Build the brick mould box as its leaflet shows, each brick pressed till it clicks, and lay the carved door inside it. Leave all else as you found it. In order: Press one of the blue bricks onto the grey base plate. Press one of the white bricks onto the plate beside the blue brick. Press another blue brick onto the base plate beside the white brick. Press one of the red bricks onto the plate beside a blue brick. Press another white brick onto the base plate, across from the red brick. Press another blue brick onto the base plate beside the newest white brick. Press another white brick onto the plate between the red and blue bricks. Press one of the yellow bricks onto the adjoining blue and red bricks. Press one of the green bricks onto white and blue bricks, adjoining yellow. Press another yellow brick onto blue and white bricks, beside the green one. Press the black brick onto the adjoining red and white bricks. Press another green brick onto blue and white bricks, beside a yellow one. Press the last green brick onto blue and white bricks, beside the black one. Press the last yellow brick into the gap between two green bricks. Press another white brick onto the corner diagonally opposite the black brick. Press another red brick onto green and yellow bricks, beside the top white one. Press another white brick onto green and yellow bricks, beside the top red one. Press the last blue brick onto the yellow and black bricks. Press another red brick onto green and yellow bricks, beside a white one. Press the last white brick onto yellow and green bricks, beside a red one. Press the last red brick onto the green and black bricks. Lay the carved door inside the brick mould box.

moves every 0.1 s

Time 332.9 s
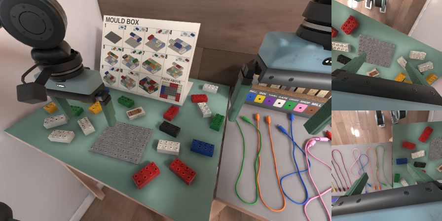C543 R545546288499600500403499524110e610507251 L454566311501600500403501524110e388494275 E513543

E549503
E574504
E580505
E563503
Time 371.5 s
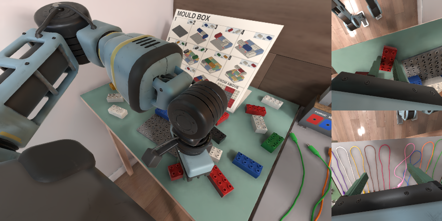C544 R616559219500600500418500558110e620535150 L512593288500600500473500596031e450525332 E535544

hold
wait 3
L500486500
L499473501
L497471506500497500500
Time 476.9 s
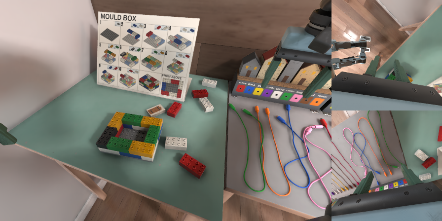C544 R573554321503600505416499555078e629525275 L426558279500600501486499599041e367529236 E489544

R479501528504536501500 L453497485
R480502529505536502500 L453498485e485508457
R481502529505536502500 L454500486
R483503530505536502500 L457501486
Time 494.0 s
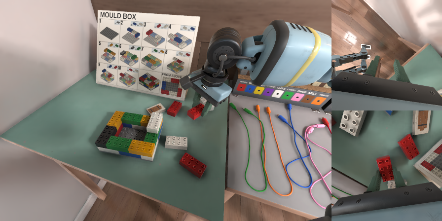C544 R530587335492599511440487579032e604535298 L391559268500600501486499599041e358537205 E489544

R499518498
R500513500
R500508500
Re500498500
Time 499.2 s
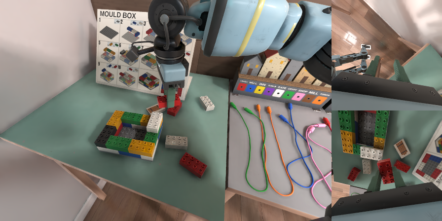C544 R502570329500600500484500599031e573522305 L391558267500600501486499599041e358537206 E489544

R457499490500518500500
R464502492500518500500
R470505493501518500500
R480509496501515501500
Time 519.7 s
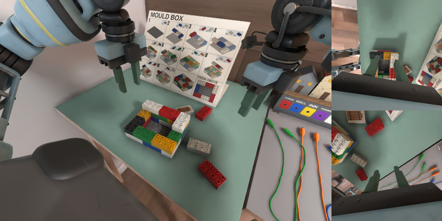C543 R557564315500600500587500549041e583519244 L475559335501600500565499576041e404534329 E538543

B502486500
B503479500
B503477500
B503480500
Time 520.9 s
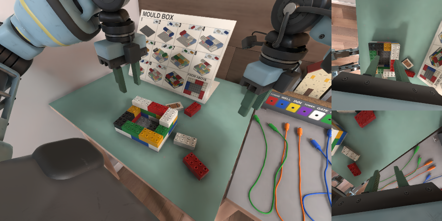C543 R557564315500600500587500549041e583519244 L475559335501600500565499576041e404534329 E538543

L498491506501493499460
L496484512503485498500
L493484521504477497500
L490490529505471496500
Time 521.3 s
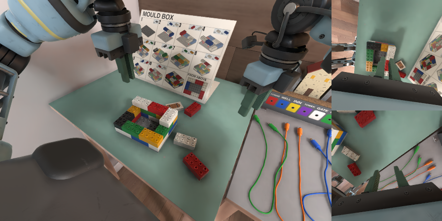C543 R557564315500600500587500549041e583519244 L474554340503600504549495587004e403533329 E538543

L489495534505468495500
L488498534505468494500
L488499534505468493500
L489500534504468492500
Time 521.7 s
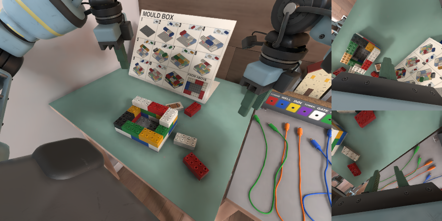C543 R557564315500600500587500549041e583519244 L469552354508599513502486599000e400534327 E538543

L488502534504468491500e490501494
L488502533504469491500
L488501533503469490500
L489502533502469489500
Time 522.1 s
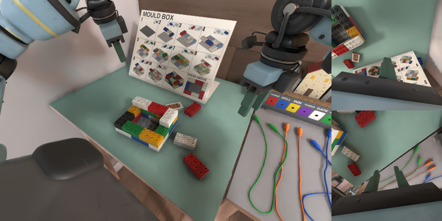C543 R557564315500600500587500549041e583519244 L464553369514596523454486588000e396536325 E538543

L489503534502469489500
L489504534502470488500
L488505533502470487500
L488506532501470487500
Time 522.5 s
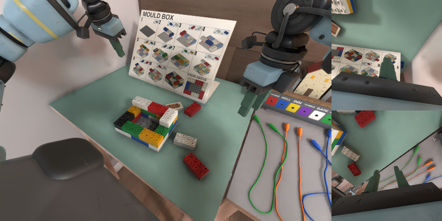C543 R557565315500600500587500549041e583519244 L459554384519593532418497558000e394538324 E538543

L489506533501470486500
L489507533501470485500
L489509532500471484500
Re500501500 L489511532499471483500e498501498
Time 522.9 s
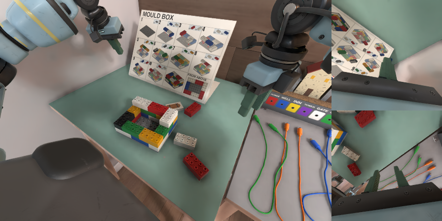C543 R557565315500600500587500549041e583519244 L455557398523588540403518517000e394539324 E538543

L489513531499472483500
L489513530499472482500
L490517528499473482500
L491520526499473481500
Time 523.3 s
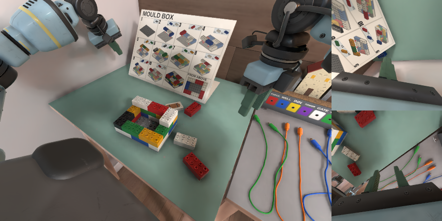C543 R557564315500600500587500549041e583519244 L450563411528583548413543476000e394541324 E538543

L492523523498474480500
L493525520497475480500
L494527516497475479500
L497528512497476479500
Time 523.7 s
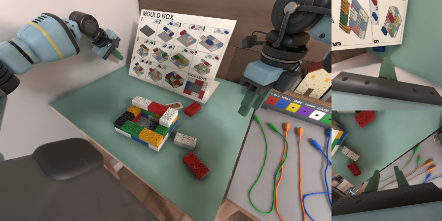C543 R557564315500600500587500549041e583519244 L447574420532576556445563445000e392544323 E538543

L498525507497480482500
L499520503498486487500
L500511500499493493500
hold
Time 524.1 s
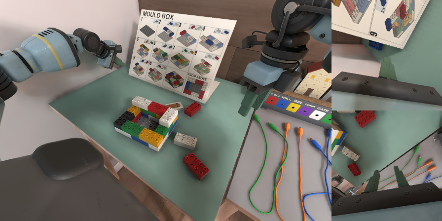C543 R557564315500600500587500549041e583519244 L447583422534572561472569433000e391546322 E538543

hold
hold
hold
L502499503
L504500507
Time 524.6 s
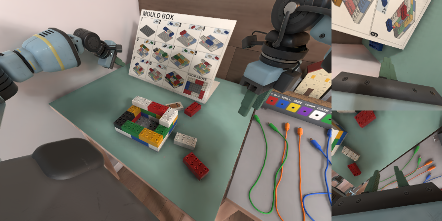C543 R557564315500600500587500549041e583519244 L447582423534572561472569434000e391546322 E538543

L507501511
L509501515
L513501520e523499514
L515502523
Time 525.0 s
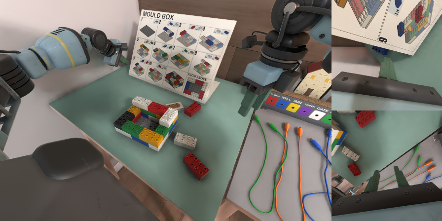C543 R557564315500600500587500549041e583519244 L452583431535572560472569433000e398547327 E538543

L515502524
L514502523500499501500
L513501520
L512501517
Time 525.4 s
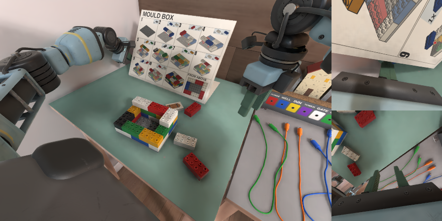C543 R557565315500600500587500549041e583519244 L458584440534572560472569433000e412548333 E538543

L508501513
L505501508
L502504504
L500507501
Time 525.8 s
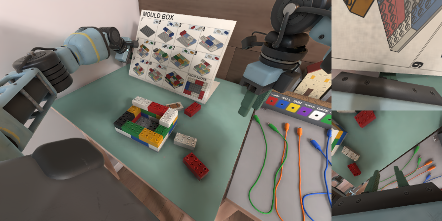C543 R557564315500600500587500549041e583519244 L460585443534572561472569433000e420548336 E538543

hold
hold
hold
L500506500
L499507500
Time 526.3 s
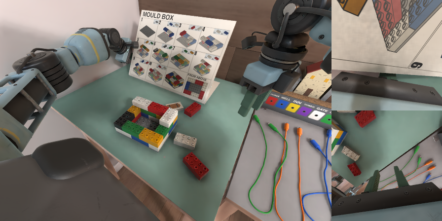C543 R557564315500600500587500549041e583520245 L460585443534571561473570434000e420549336 E538543

L498508497
L495508494
L491508489
L488508485
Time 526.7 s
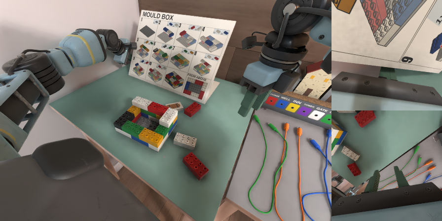C543 R557564315499600500587500549041e583520245 L458585440534571562473570434000e414549334 E538543

L486508482
L485508480
L484508480
L485508480
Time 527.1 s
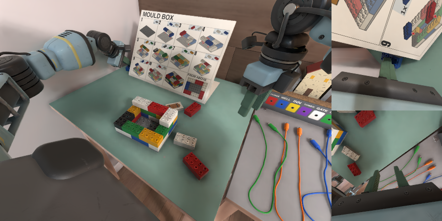C543 R557564315499600500587500549041e583520245 L453585432534571562473570435000e402549329 E538543

L485508480
L485508480
L485508480
L486508480
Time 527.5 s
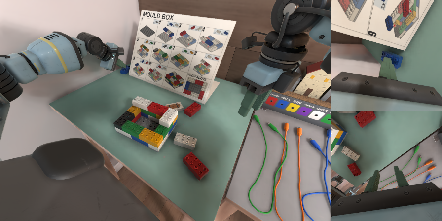C543 R557564315499600500587500549041e583519245 L447585424534571562473571435000e392548323 E538543

L489508479
L493508477
L496508475
L496508475
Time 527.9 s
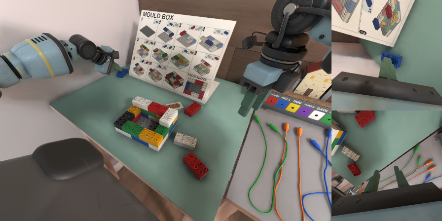C543 R557564315500600500587500549041e583519245 L444585415534571562473570435000e384546317 E538543

L496507476
L496507477
L497507481
L498506487
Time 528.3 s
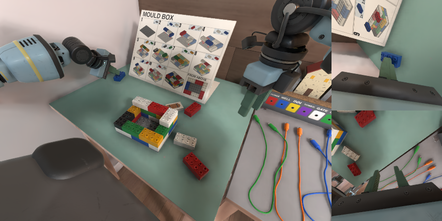C543 R557564315500600500587500549041e583519245 L443585407534571562472570434000e379545311 E538543

L499502493
L499497497
L500490499
L500484500
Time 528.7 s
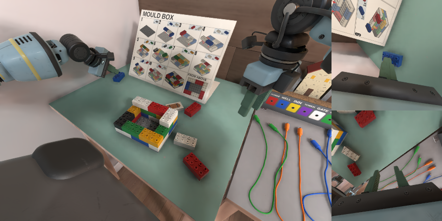C543 R557564315500600500587500549041e583519244 L443583405533572561472569433000e378544310 E538543

L500489499
L500496499
hold
hold
hold
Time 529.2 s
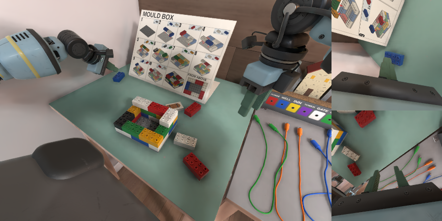C543 R557564315500600500587500549041e583519244 L443581405533572561472569433000e378544310 E538543

L500499501500500500540
L500498501500500500540
L501497501500500500538
L501498502
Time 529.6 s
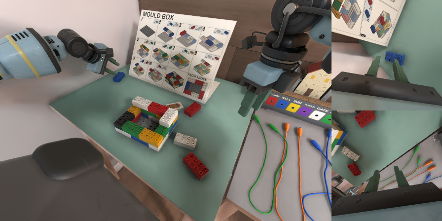C543 R557564315500600500587500549041e583519244 L443580405533572561472569433043e378544310 E538543

L502499502
L502499502
L501499503
L501500503
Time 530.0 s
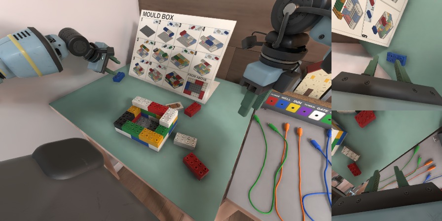C543 R557564315500600500587500549041e583519244 L444579407533572561472569433045e379544311 E538543

L501500503500501500500
L502500502500502501500
L501501502499504505500
L501502501498508510500
